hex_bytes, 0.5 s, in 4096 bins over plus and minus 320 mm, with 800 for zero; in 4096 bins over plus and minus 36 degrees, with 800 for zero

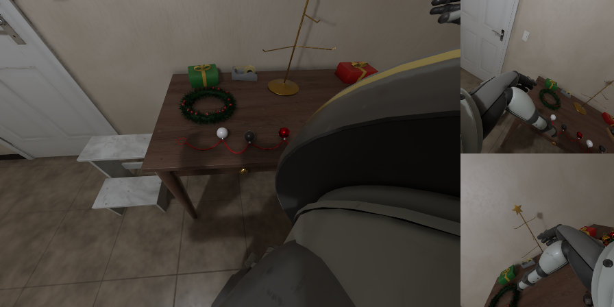R 355 50 347, -80 27 53, 51 -16 85, 81, tips 13 -10 103, 18 89 104, 3 90 105, -11 90 102, -24 88 86. L -245 29 71, 70 41 59, 66 -4 -75, 81, tips 13 10 103, 18 -89 104, 3 -89 105, -11 -90 102, -24 -88 86. Head -49 52. Camera 453, 0 79 61, 100 0 0

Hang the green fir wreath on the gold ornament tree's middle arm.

5A294E9EA90FA32AB5000800800800800800800800800800800800800800800800800800800800800800000800800800800800800800800800800800800800800800800800
